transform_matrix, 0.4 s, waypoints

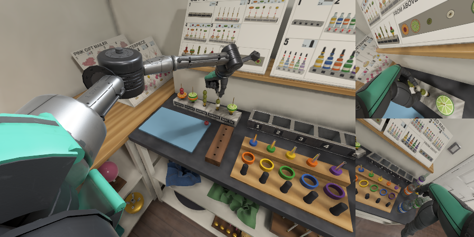R 442 -177 281, 0 0 -100, 100 0 0, 96, tips 15 -12 123, 21 106 124, 4 106 125, -13 107 122, -28 104 102. L 674 330 132, 6 -4 -100, -53 -85 0, 7, tips 15 -30 124, 16 -61 125, 7 -43 69, -10 -40 61, -21 -40 55. Base. Head 41 35. Camera 125 57 515, 53 53 -66, 65 -76 -9
right matrix: 0.001 1.000 -0.001 0.442 1.000 -0.001 0.000 -0.177 0.000 -0.001 -1.000 0.281; gripper: 0.096; thumb: 0.015 -0.012 0.123; index: 0.021 0.106 0.124; middle: 0.004 0.106 0.125; ring: -0.013 0.107 0.122; little: -0.028 0.104 0.102
left matrix: 0.844 -0.533 0.063 0.674 -0.532 -0.846 -0.039 0.330 0.074 -0.001 -0.997 0.132; gripper: 0.007; thumb: 0.015 -0.030 0.124; index: 0.016 -0.061 0.125; middle: 0.007 -0.043 0.069; ring: -0.010 -0.040 0.061; little: -0.021 -0.040 0.055
base: 0.000 0.000 0.000
head: 0.713 0.617

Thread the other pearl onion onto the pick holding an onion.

right matrix: 0.001 1.000 -0.001 0.441 1.000 -0.001 0.000 -0.177 0.000 -0.001 -1.000 0.281
left matrix: 0.843 -0.533 0.064 0.674 -0.532 -0.846 -0.039 0.331 0.075 -0.001 -0.997 0.114; gripper: 0.006; ring: -0.010 -0.041 0.061
